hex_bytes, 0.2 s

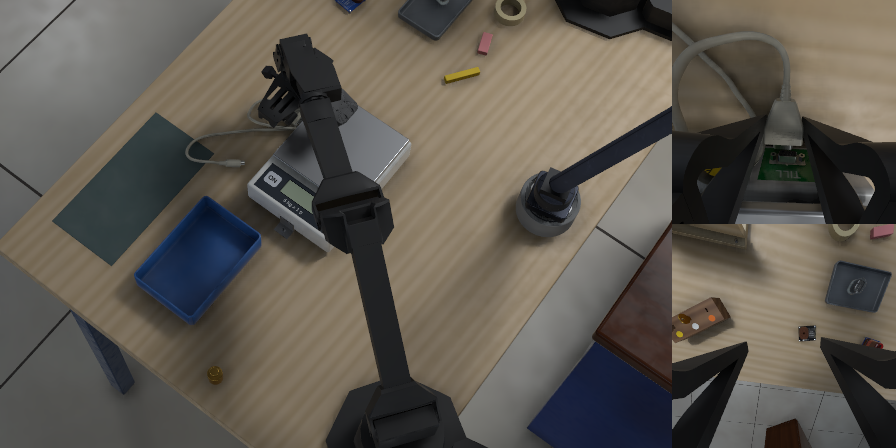R 254 1493 1375, 6 100 -7, -40 -4 -92, 66. L -15 1668 943, -1 100 1, 61 0 79, 32. Camera 1692, 3 91 41, 100 -3 0

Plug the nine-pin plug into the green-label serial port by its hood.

8008008008008008000007FE7FF7F68018097F7968
